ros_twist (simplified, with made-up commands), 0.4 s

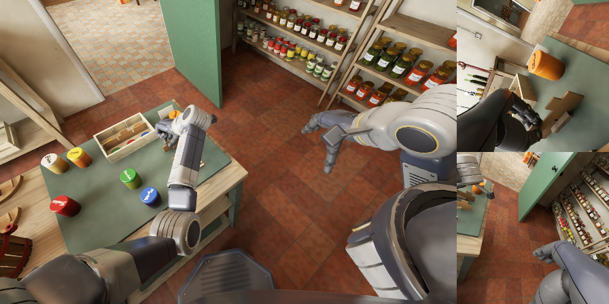R 329 -275 1049, 0 0 -100, 100 0 0, 96, tips 15 -12 123, 21 106 124, 4 106 125, -13 107 122, -28 104 102. L 583 129 838, -12 40 -91, -88 -46 -9, 0, tips 15 -38 125, 24 -53 126, 6 -54 125, -10 -40 66, -21 -39 60. Base. Camera 103 -15 1428, 55 -10 -83, -18 -98 0

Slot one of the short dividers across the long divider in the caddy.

right_twist: {linear: {x: 0.000, y: 0.000, z: 0.000}, angular: {x: 0.00, y: 0.00, z: 0.00}}
right_gripper: {position: 0.096}
right_thumb: {thumb_x: 0.000, thumb_y: 0.000, thumb_z: 0.000}
right_index: {index_x: 0.000, index_y: 0.000, index_z: 0.000}
right_middle: {middle_x: 0.000, middle_y: 0.000, middle_z: 0.000}
right_ring: {ring_x: 0.000, ring_y: 0.000, ring_z: 0.000}
right_little: {little_x: 0.000, little_y: 0.000, little_z: 0.000}
left_twist: {linear: {x: -0.002, y: 0.001, z: 0.006}, angular: {x: 0.00, y: 0.00, z: 0.00}}
left_gripper: {position: 0.000}
left_thumb: {thumb_x: 0.002, thumb_y: -0.018, thumb_z: -0.006}
left_index: {index_x: -0.002, index_y: 0.008, index_z: -0.004}
left_middle: {middle_x: 0.000, middle_y: 0.007, middle_z: -0.003}
left_ring: {ring_x: 0.000, ring_y: -0.001, ring_z: -0.012}
left_little: {little_x: 0.002, little_y: -0.001, little_z: -0.010}
cmd_vel: {linear: {x: 0.000, y: 0.000}, angular: {z: 0.000}}
